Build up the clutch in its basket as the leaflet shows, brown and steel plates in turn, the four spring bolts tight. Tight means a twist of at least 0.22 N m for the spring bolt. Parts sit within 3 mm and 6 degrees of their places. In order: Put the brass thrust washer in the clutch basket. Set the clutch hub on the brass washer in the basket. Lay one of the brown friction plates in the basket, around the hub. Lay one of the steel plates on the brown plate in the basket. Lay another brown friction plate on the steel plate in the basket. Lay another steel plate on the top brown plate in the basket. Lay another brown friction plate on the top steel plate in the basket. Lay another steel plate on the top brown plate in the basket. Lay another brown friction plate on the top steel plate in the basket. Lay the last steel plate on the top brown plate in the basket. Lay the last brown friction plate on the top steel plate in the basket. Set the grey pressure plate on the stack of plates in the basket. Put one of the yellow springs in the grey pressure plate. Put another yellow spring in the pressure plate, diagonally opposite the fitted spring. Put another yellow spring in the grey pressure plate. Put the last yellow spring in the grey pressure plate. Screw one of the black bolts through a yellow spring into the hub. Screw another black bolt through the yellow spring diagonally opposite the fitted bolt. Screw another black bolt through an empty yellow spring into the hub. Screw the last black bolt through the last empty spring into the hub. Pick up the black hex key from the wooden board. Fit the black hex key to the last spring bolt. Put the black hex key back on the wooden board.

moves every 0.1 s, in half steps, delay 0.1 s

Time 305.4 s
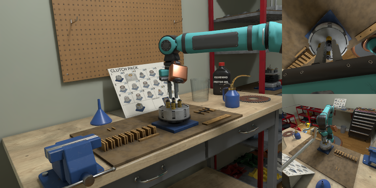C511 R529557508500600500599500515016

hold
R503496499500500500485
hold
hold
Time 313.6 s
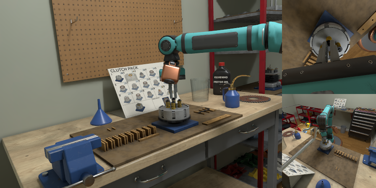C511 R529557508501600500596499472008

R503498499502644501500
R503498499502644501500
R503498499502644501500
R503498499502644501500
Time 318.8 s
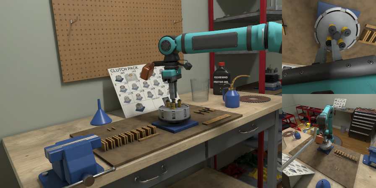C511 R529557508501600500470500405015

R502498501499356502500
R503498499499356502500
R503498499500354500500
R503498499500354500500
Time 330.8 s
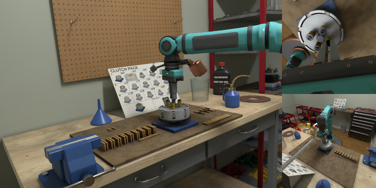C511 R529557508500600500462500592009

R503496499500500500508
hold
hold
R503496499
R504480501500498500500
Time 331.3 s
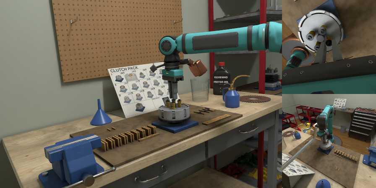C511 R529557508500600500462500592017

R506464502498492499493
R519462508495466497500
R534476518493436493500
R546492525491412492500
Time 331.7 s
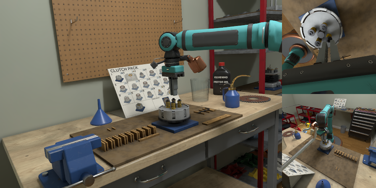C511 R531552509502600498447503585009

R552502530491402489500
R556512532493398486500
R556518532497396483500
R557524533499396483500
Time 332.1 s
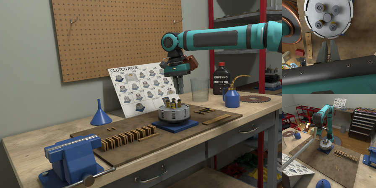C511 R539554514511599497410511543009

R556526535501396484500
R556526535501396484500
R553528535502396482500
R551528536502398482500
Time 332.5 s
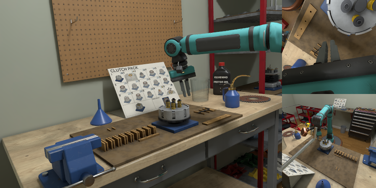C511 R548559520520598506403520485009

R551528536504398483500
R549526538507396486500
R548526539509396489500
R546526540513396492500
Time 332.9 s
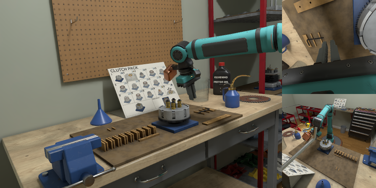C511 R555563526521596519425528440009

R546526540516396494500
R542526538517396497500
R542526535518396498500
R540526534518396498500
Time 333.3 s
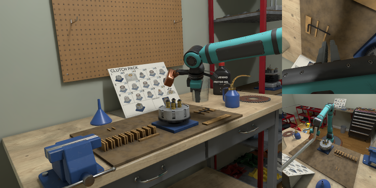C511 R562568532508593536473537411009

R538526533518398498500
R538528530517402499500
R536532529516406501500
R531534523513422502500
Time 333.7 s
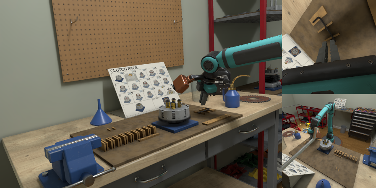C511 R569573538485589543525545415009

R523538515511444502500
R513530509506468502500
R506518502503484499500
R503506499
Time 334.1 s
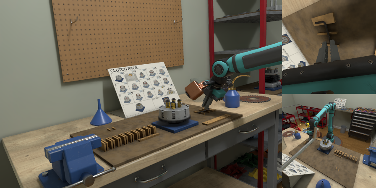C511 R572579540470587541550550430009

hold
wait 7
R499498497
hold
hold
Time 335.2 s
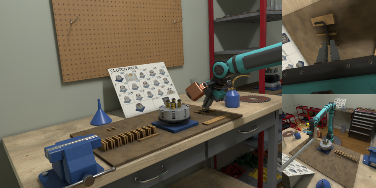C511 R572580540471587540551550430009

hold
R498510503
R494520508
R492526512
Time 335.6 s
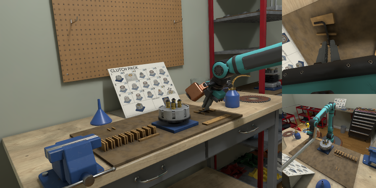C511 R572581540471587540551550430009

R492524512
R496516507
R498510503
R499504502
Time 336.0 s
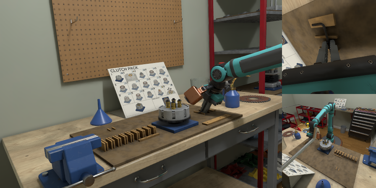C511 R570585542471587540551550430009

R499502502502500501491
hold
hold
R500502500
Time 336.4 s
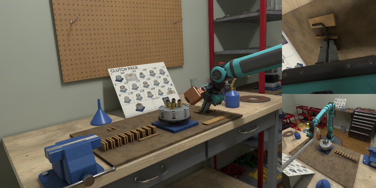C511 R570585543470586541551551430004

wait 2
R500480500
R497458498494504501500
R481440485478518507500
R463434473461534515500
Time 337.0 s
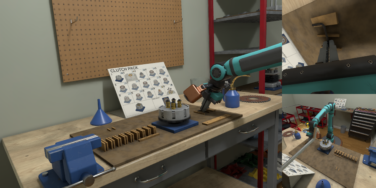C511 R569580542471587539548548427004

R448438463447546518500
R440442460441552521500
R437442458438554521500
R435442457437556523500
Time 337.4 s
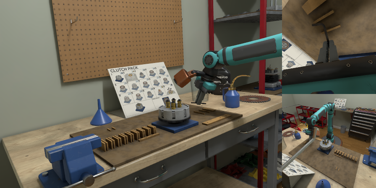C511 R561572537469593522524530407004

R434440459437556523500
R434440459437556523500
R434438459437556523500
R433438460436556525500
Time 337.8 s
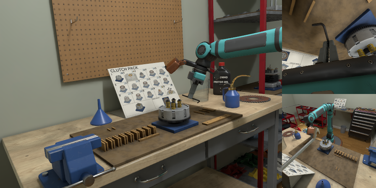C511 R549561530458591497486491401004

R431436459436556525500
R432436462436556525500
R432434462437554523500
R431436464437554523500
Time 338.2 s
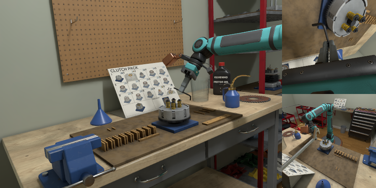C511 R537551524443580482460454421004

R429446465437556523500
R431458466437556523500
R433478467438556524500
R438496471441552523500
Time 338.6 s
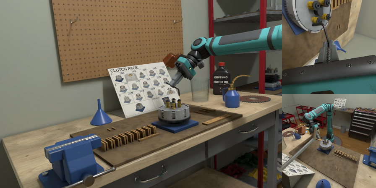C511 R525544518426564477449425458004

R451512477452542518500
R465518484465530513500
R481514492481518507500
R492506494
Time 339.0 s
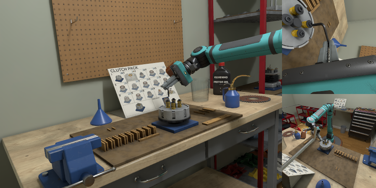C511 R518546516417552479450415486004

hold
hold
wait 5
R503502499499498502500
R501504498499496504500
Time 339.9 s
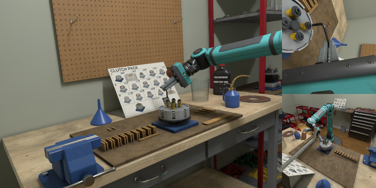C511 R518547515416551480450414488004

R501508498
R501508498
R502508497500498500500
R503506499500500500500
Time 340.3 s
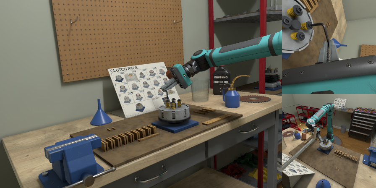C511 R518548515416550479452413488004

R504504501500506500500
R507502500500512500500
R512500501500520500500
R514500500502524501500
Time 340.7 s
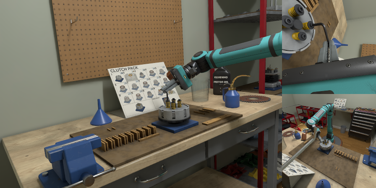C511 R518549516415550482452413490004

R513500502500524500500
R512500501501522498500
R512498501500522500500
R514498500500524500500
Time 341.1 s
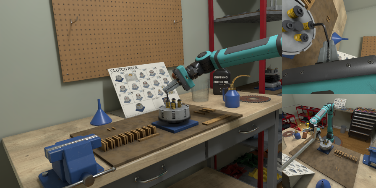C511 R520549516413549492451413496004

R517498499502526501500
R521498497502528501500
R521498497501528503500
R522498496499528502500
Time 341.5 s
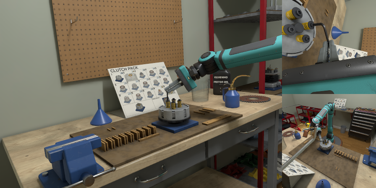C511 R522550516413549505451413502004

R519498496499526502500
R516498494500522500500
hold
hold
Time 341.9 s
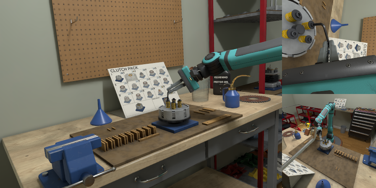C511 R524549516414547519454412510005

R506498499
hold
hold
R500498500499498497500
R497500501498494496500
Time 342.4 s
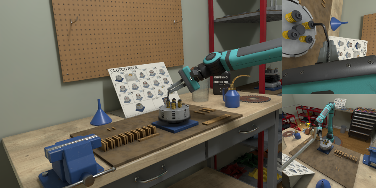C511 R525549516414547520454412510004

R494500501498490496500
R492498502498488496500
R493496500499488497500
R496492499500490500500
